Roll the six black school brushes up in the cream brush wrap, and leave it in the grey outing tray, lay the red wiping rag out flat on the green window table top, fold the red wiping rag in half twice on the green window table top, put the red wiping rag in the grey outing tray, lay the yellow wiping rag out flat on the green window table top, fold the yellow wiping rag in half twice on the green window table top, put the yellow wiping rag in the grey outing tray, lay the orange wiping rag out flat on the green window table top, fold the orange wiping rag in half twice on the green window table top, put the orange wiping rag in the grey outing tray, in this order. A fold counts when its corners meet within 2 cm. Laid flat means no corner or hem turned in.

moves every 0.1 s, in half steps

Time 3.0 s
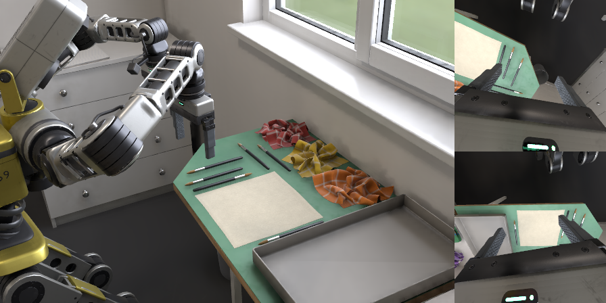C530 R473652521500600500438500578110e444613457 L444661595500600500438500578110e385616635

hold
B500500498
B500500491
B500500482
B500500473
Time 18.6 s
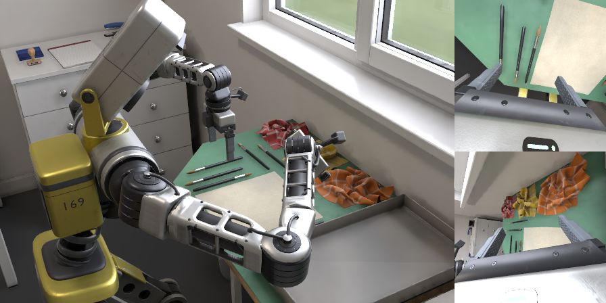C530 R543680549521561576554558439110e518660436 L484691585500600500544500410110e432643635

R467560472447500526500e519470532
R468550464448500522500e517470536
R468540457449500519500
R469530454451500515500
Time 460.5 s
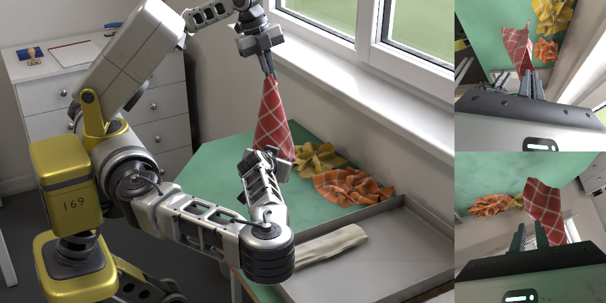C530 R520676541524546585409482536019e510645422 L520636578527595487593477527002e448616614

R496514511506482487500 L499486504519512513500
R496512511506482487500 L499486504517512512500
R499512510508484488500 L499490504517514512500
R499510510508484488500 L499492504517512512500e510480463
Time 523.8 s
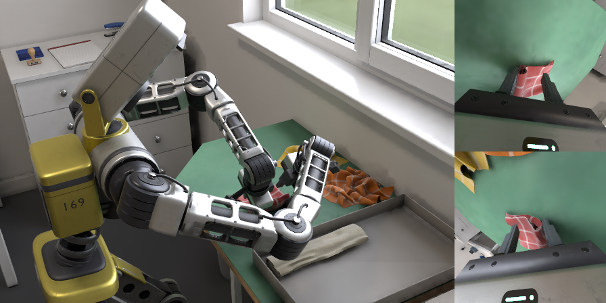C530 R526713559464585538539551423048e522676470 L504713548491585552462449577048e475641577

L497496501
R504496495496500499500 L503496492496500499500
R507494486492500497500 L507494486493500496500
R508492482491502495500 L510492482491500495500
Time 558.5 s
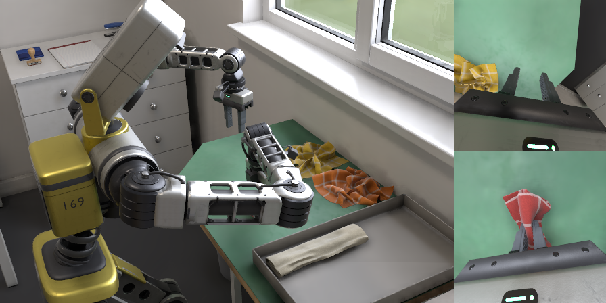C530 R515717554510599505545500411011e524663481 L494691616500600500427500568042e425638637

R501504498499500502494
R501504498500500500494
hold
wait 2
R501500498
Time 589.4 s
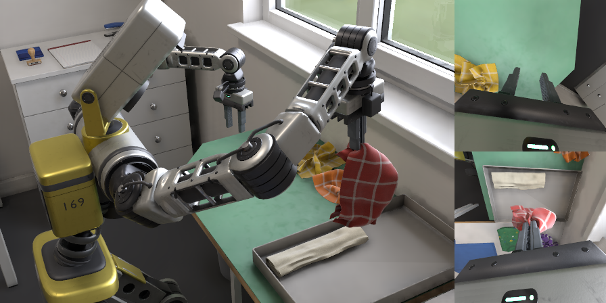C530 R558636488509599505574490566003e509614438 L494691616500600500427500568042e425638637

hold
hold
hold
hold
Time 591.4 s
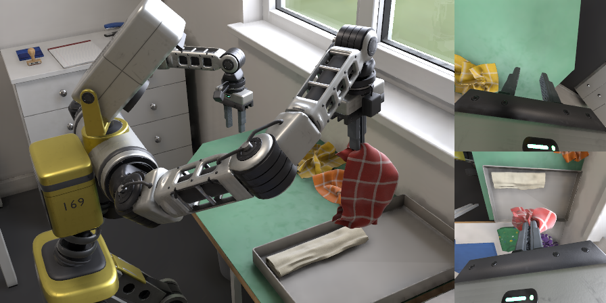C530 R558636488509599505574490566003e509614438 L494691616500600500427500568042e425638637

hold
hold
hold
hold
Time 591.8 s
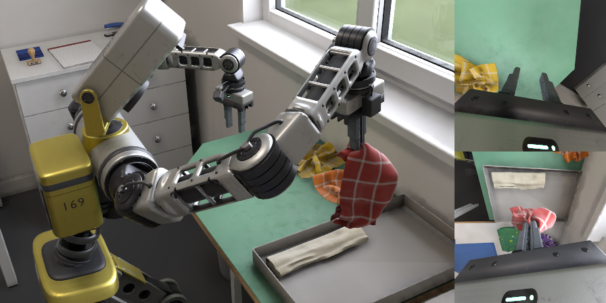C530 R558636488509599505574490566003e509614438 L494691616500600500427500568042e425638637

hold
hold
hold
hold
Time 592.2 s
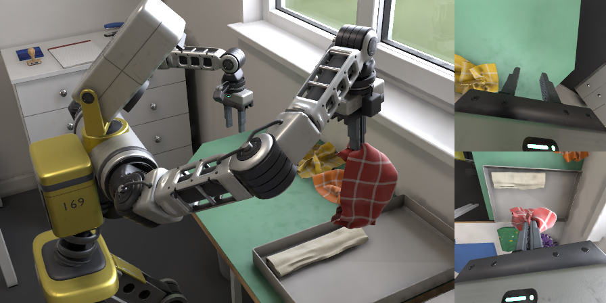C530 R558636488509599505574490566003e509614438 L494691616500600500427500568042e425638637

hold
hold
hold
R494498511500504500500 L498496495501510492497
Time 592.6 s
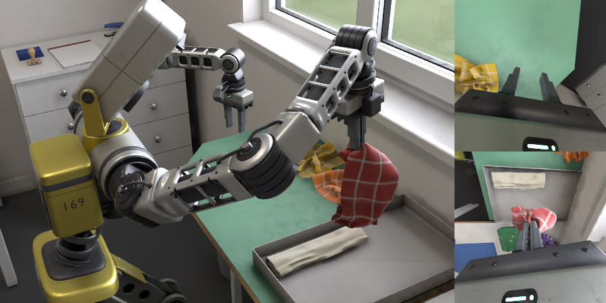C530 R558636488509599505574490566003e509614438 L494691616500600500427500568042e425638637

R488498521500510500500e497488509 L494492492501518484496
R483498530500512500500e497484514 L491490490502522482500
R482498534499514502500 L491488489502522482500
R481498536499516502500 L491486484502524482500
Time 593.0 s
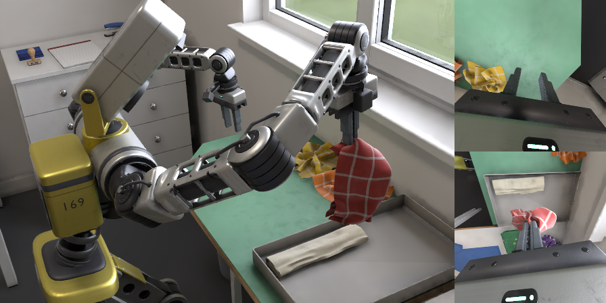C530 R555636494509600504580491560003e509612441 L492689614512599500438507578038e418639639

R478496541501518503500 L489486483502524482497
R476496545501520503500 L489486483502522482500
R475496549499520502500 L489484482502522482500
R472496552499522502500 L489484477502522482500
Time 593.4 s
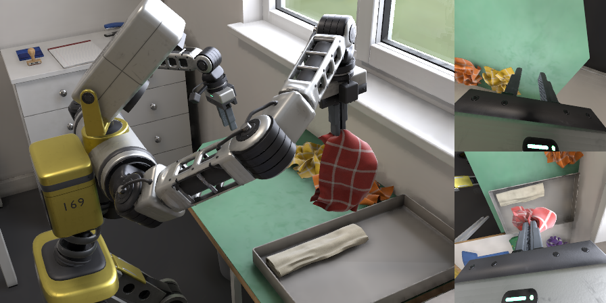C530 R550635503508600502588492548003e510609446 L490686610526597499454513588035e411640641

R471496554501524503500 L488484475502522482497
R471496555501524503500 L488484473502522482500
R471496555501524503500e495478539 L490486473502522482500
R467496559501524503500 L491486471502522482500
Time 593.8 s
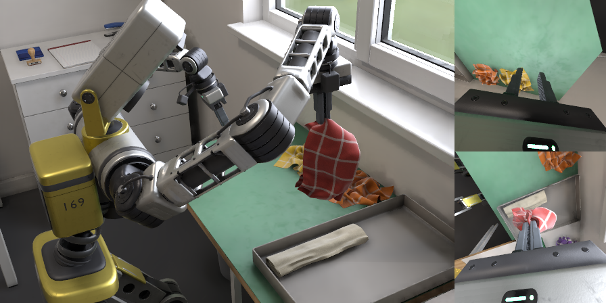C530 R543634515506600501595494531003e509605454 L488683605538592496471516594032e404641641

R469496559501526503500 L491486470502522482497
R469496559501526503500 L494486468502522482500
R469496559501526503500 L494488468502522482500
R467496559499526502500 L495490466502524482500
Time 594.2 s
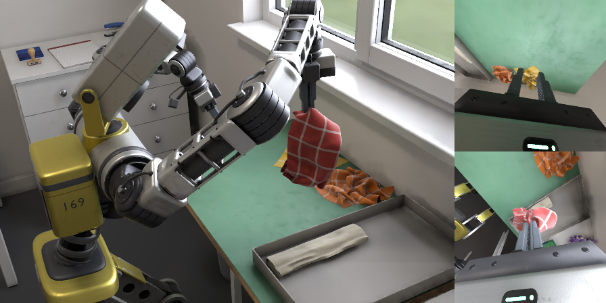C530 R536633528505600501599495513003e508602464 L486680598550586490489517598029e399643642

R469496559499526502500 L496490467502524482497
R470496557501524503500 L498490470502522482500
R471496554501524503500e486486548 L498492470502522482500
R472496552501522503500e484488547 L500494470502522482500
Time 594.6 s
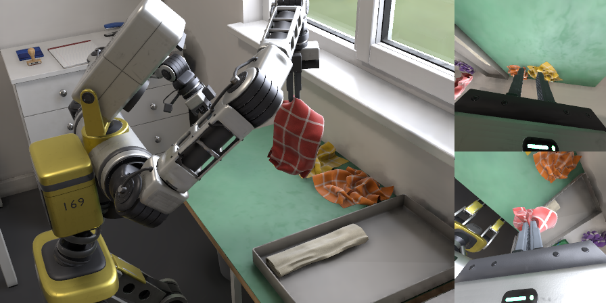C530 R530632540503600500600497494003e506599475 L486678591558579483508515598026e395644642

R474496550501522503500e485492545 L501494473502522482497
R476498545501520503500 L501494473502522482500
R478498541499518502500 L502494475502522482500
R479496537499516502500 L501496479502524482500
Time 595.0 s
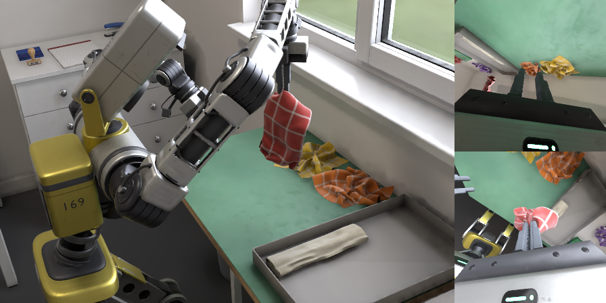C530 R525632549501600500598499479003e503598484 L486676585565571474526511596023e392646641

R481496536501514503500 L500498481502524482497
R485498531502512501500 L501498484502522482500
R487500525500512500500 L501498484501520484500
R491500514 L501500490499512489500
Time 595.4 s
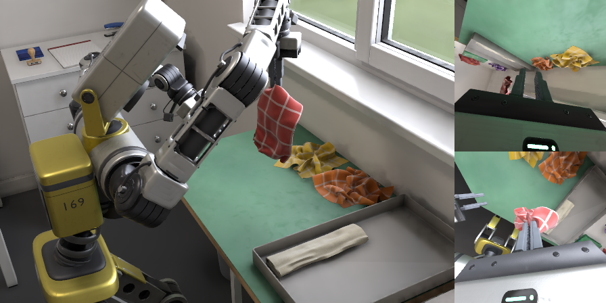C530 R521631556500600500595500469003e500598490 L486676582569563464543505590020e388648641

L501500498499504496500
L500500500
hold
hold
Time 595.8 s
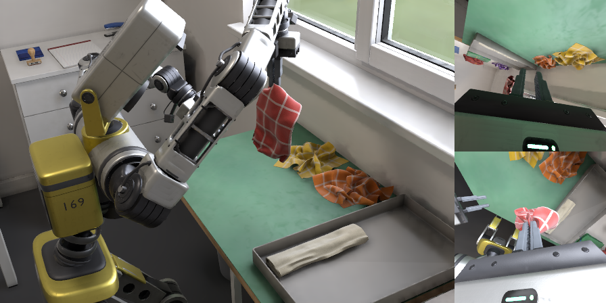C530 R520631557500600500595500468003e500598491 L486676581570561463544504590020e387648641

L500500500
hold
hold
hold
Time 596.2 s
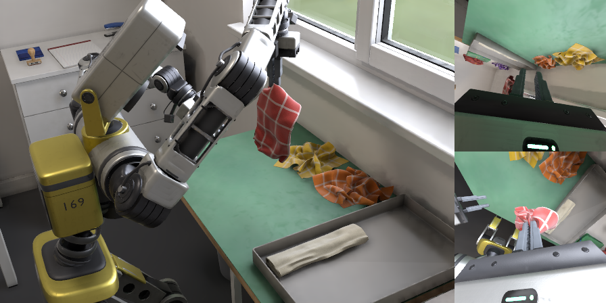C530 R521631557500600500595500469003e500598491 L486676581570561463544504590020e387648641

hold
hold
hold
hold
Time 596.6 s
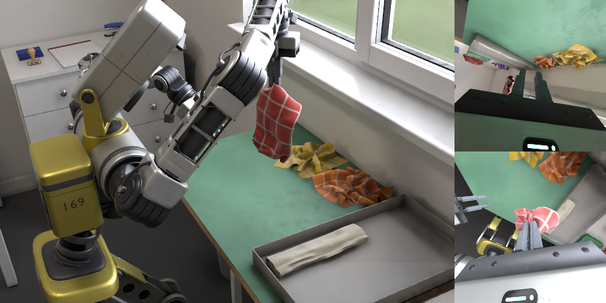C530 R521631557500600500595500469003e500598491 L486676581570561463544504590020e387648641

hold
hold
hold
hold
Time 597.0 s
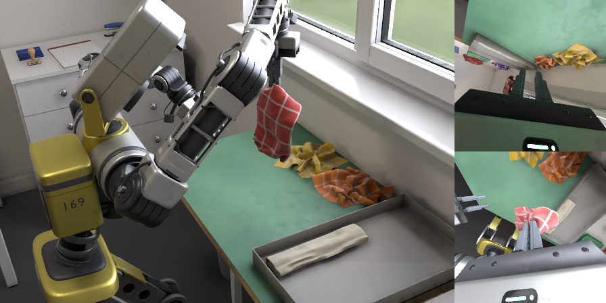C530 R521631557500600500595500469003e500598491 L486676581570561463544504590020e387648641

hold
hold
hold
hold
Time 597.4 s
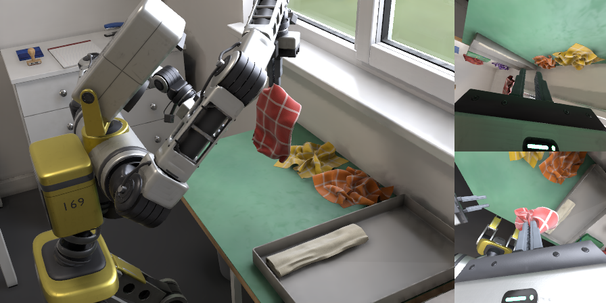C530 R521631557500600500595500469003e500598491 L486676581570561463544504590020e387648641

hold
hold
hold
hold
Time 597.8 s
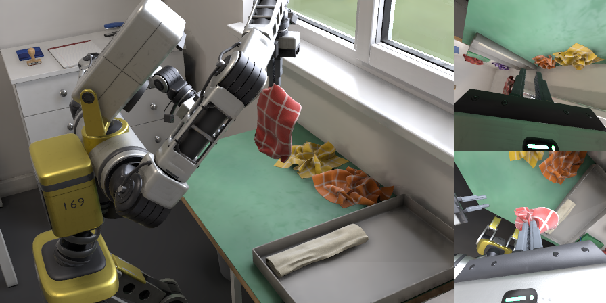C530 R521631557500600500595500469003e500598491 L486676581570561463544504590020e387648641

hold
hold
hold
hold
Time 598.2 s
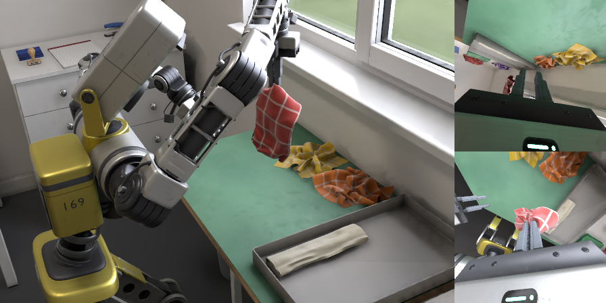C530 R521631557500600500595500469003e500598491 L486676581570561463544504590020e387648641

hold
hold
hold
hold
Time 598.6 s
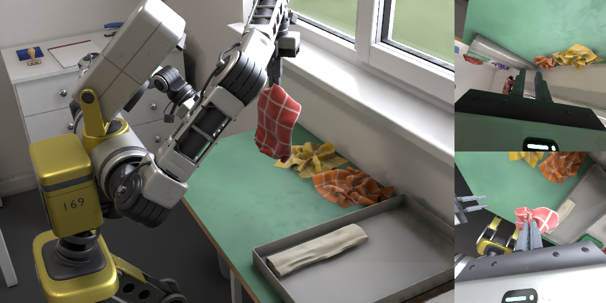C530 R521631557500600500595500469003e500598491 L486676581570561463544504590020e387648641

hold
hold
hold
hold
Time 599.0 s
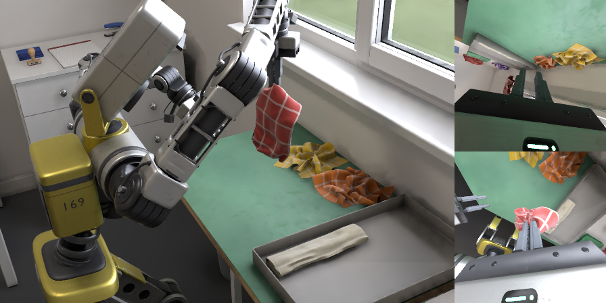C530 R521631557500600500595500469003e500598491 L486676581570561463544504590020e387648641

hold
hold
hold
hold
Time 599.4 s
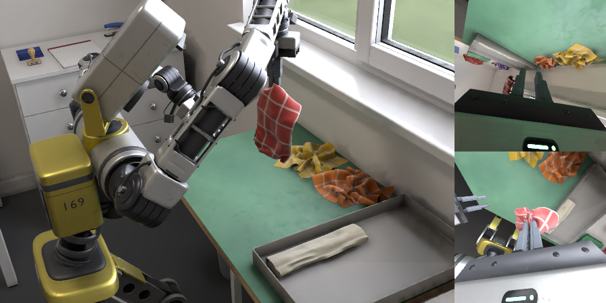C530 R521631557500600500595500469003e500598491 L486676581570561463544504590020e387648641

hold
hold
R500500500504498501500 L499500502490496503500
R501502498508496501500 L499498504481492506500
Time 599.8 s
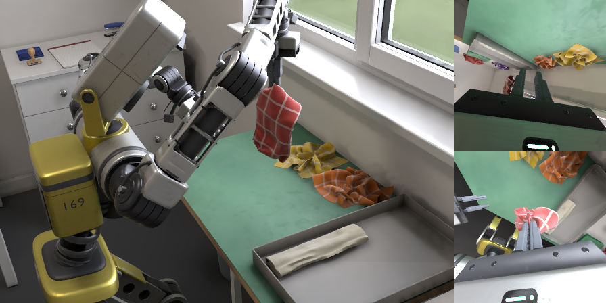C530 R521631557500600501595500469003e500598490 L486676581569561462543507590020e387648641

R501502496512494502500 L500496506477490507500
R501502496514492503500 L501494504474490508500
R499502496515492501500 L501492504474490508500
R499504496516492501500 L503490503474490508500
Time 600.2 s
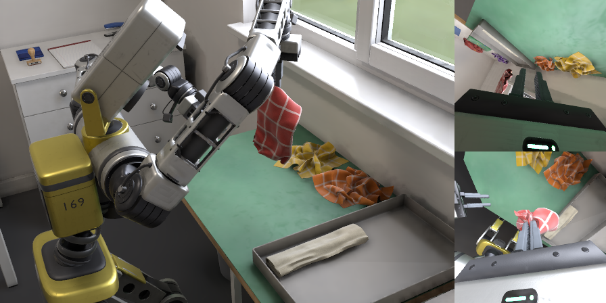C530 R521632556499599510597504474003e503598484 L486675582569557456536526590020e384649640

R499504496518490502500 L503488503473490510500
R499504496520488503500 L506486502473490512500
R499504496520488503500 L506484502473490512500
R500504494520488503500 L506484502473490512500
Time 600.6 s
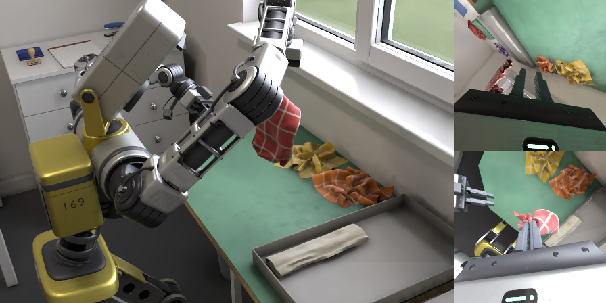C530 R520633555496597524598508483003e507600474 L487672583568553450526546585020e384649640

R500504494522488503500 L508482501472490514500
R498504495522488503500 L508480501471490516500
R499504496520490503500 L509480499471490516500
R499504496520490503500e509516461 L509480499471492516503e508492501
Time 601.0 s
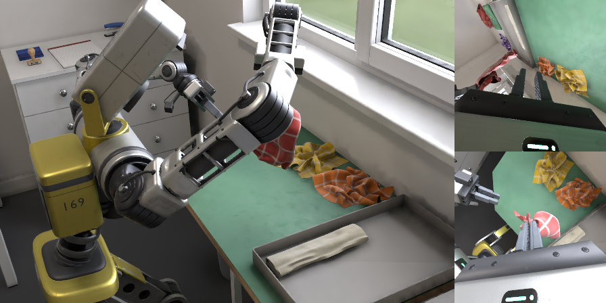C530 R520634554491592538599512493003e511605465 L489668583567550444514565575020e385649640

R500504494518490502500 L511478499470492515500
R500504494518490502500 L511476499469492517500
R499504496516490501500 L511476498470492519500
R499504496514492503500 L512476496470492519500
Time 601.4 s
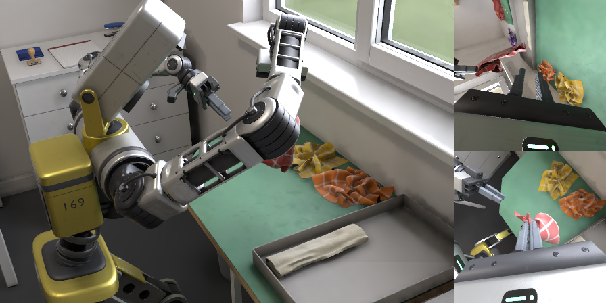C530 R520635553487586550599514502003e513608458 L491663583564545438501581559023e388648641

R499500497512494502500 L514474496470494519500
R499502497510494501500 L513474498470494519500
L514474496471494522500
R500500500 L512474496471494524500
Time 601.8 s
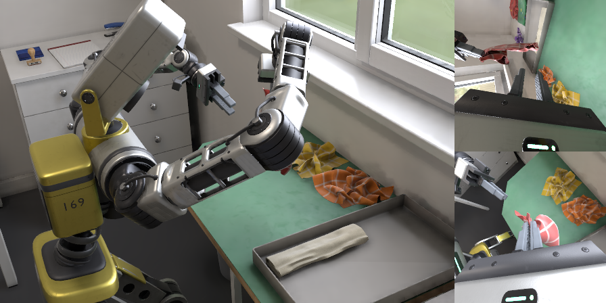C530 R520635552484582555599515507003e514611455 L494657582561540431485591539023e392647641

L512474496471494522500
L514474496471496522500
L515474494471496524500
L515474494472496526500
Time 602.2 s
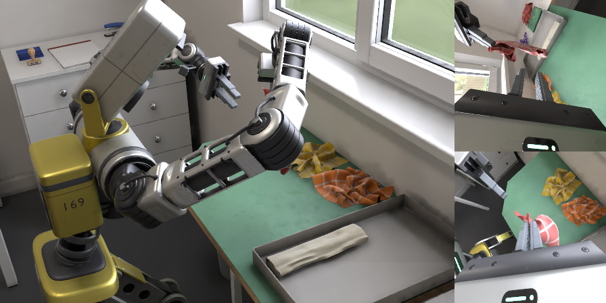C530 R520635552484582555599515507003e514611455 L497652581557534425468593518023e397646642

L515474493472498526500e525488500
L515472493472498526500
L515474493474498527500
L513476494474498527500e530510500
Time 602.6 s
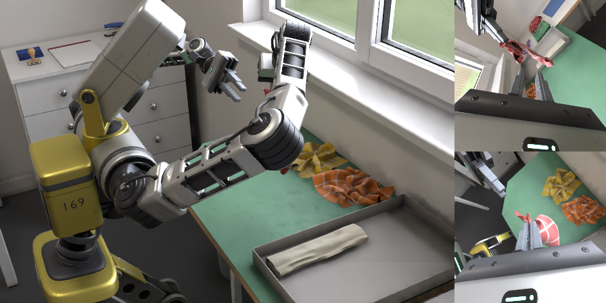C530 R520635552484582555599515507003e514611455 L500646580552529420450586499023e403644642

L515476494474498527500e532524500
L515478494476500528500e534524499
L513476492476500528500e535516497
L513478492478500528503e533514496
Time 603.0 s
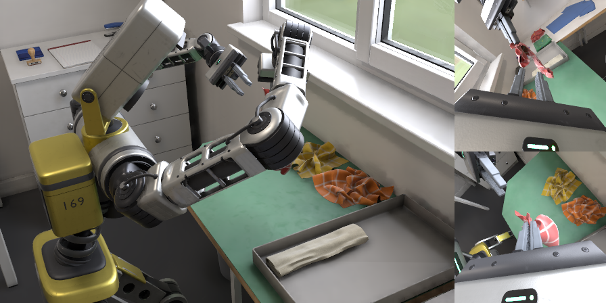C530 R520635552484582555599515507003e514611455 L503641578547524415433573484023e410648642

L513480492478500528500e531510496
L511480491478502528500e530508498
L511480491478502528500e530510493
L511482491480502529500e530516491
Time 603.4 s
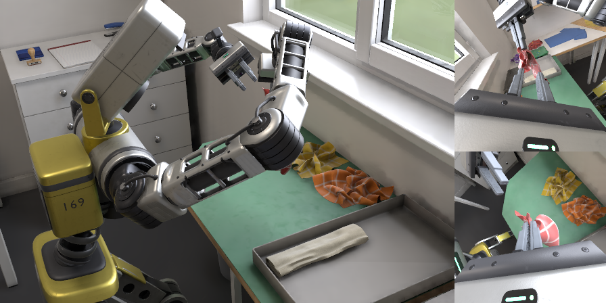C530 R520635552484582555599515507003e514611455 L505637577541519411419553474026e416650640

L511484491480502529500e532514492
L509488492481502530500e530514491
L509490492481504530500e526516492
L509488492482504528500e524516491
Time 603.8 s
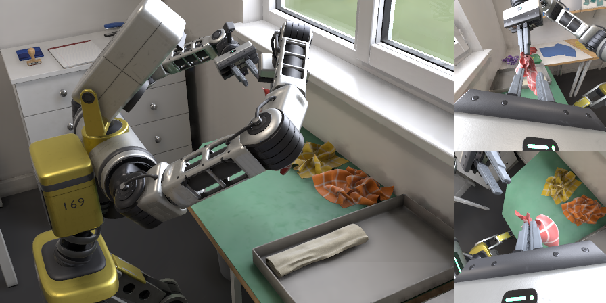C530 R520635552484582555599515507003e514611455 L508634575536515408410530470026e423654639

L507490492485504526500e527516490
L506494494485504526500e525520489
L506496494485504526500e520520490
L504496495487504525500e520516490
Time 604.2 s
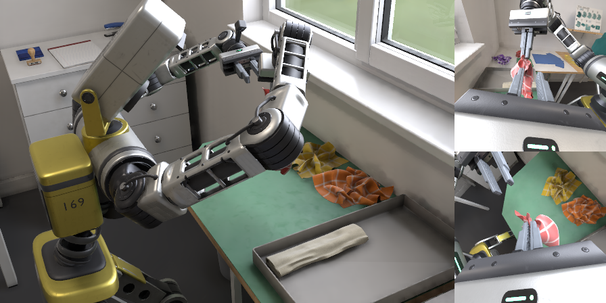C530 R520635552484582555599515507003e514611455 L509632574530510405405508470026e428657637

L501498496492502516500
hold
hold
L503502492
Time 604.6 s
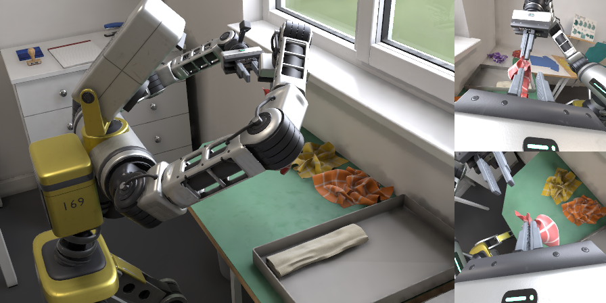C530 R520635552484582555599515507003e514611455 L509632573529509405404500471026e429659636

L505504485e513510494
L507506479e516518491
L508506477e516516491
L509506473e517518489
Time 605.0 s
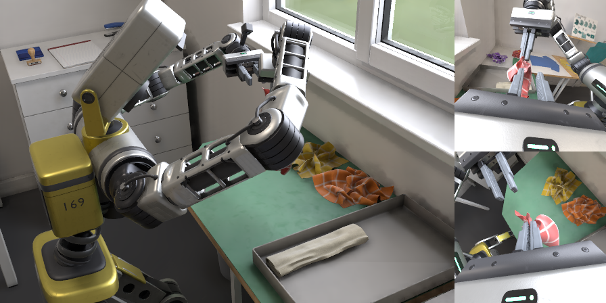C530 R520635552484582555599515507003e514611455 L511633569529509405404500471026e432661634

L510508470e520522486
L510508470e519514487
L510508472
L510506472
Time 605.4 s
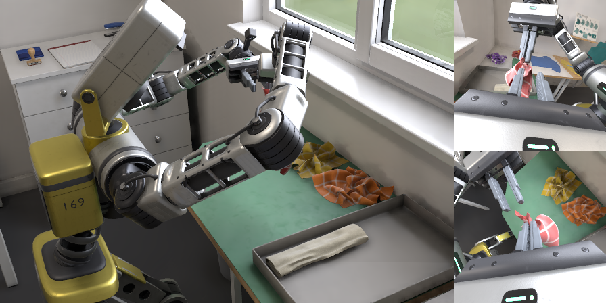C530 R520635552484582555599515507003e514611455 L513635563529509405404500471026e436664632

L509506473
L507506479
L505504485
L503502491
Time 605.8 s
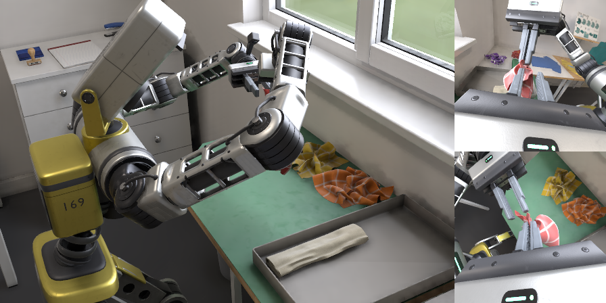C530 R520635552484582555599515507003e514611455 L514636558529509405404500471026e438665631

hold
hold
hold
L500500500500500500495
L501500498500500500490
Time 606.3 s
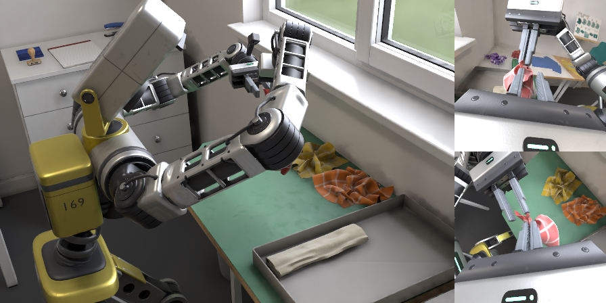C530 R520635552484582555599515507003e514611455 L515636558529509405404500471021e438665630

L499500496
L500498494
hold
hold
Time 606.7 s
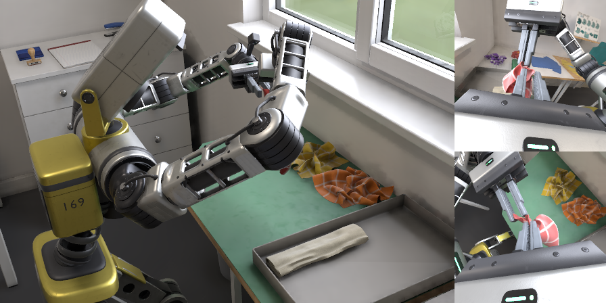C530 R520635552484582555599515507003e514611455 L515636557529509405404500471016e439665630

L500502500500500500484
hold
L500500500
hold
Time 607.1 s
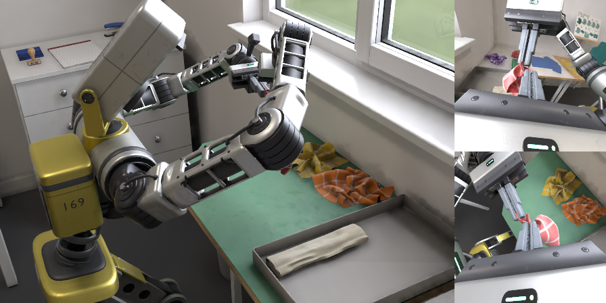C530 R520635552484582555599515507003e514611455 L515636557529509405404500471002e439665630

hold
hold
hold
hold
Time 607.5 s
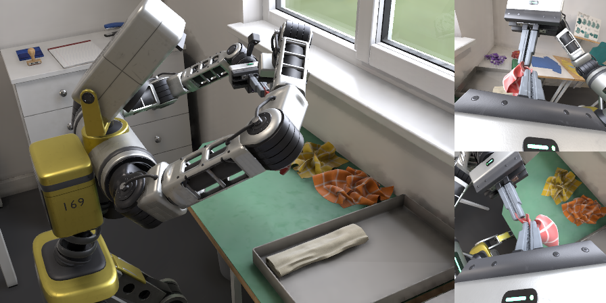C530 R520635552484582555599515507003e514611455 L515636557529509405404500471002e439665630

hold
hold
hold
hold
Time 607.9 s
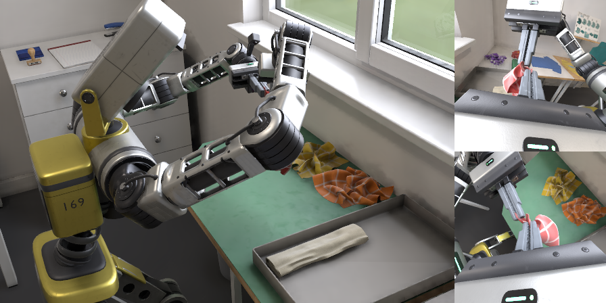C530 R520635552484582555599515507003e514611455 L515636557529509405404500471002e439665630

R500500500500500500519
hold
hold
hold
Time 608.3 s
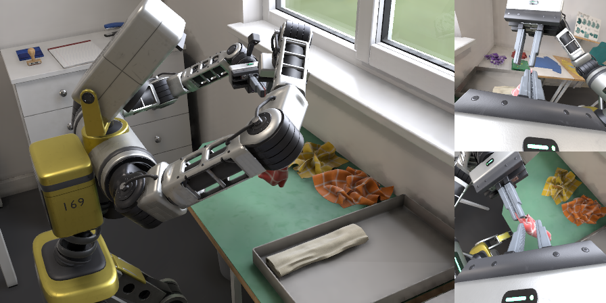C530 R520635552484582555599515507022e514611455 L515636557529509405404500471002e439665630

hold
hold
hold
R501496496
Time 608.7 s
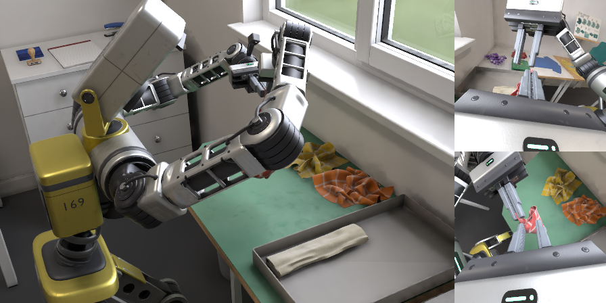C530 R520635552484582555599515507022e514611455 L515636557529509405404500471002e439665630

R504490489500500500504 L499498502501500498500
R506484481 L497498503504502495500
R508480477 L496496507507502492500
R508476475 L495494509510502491500
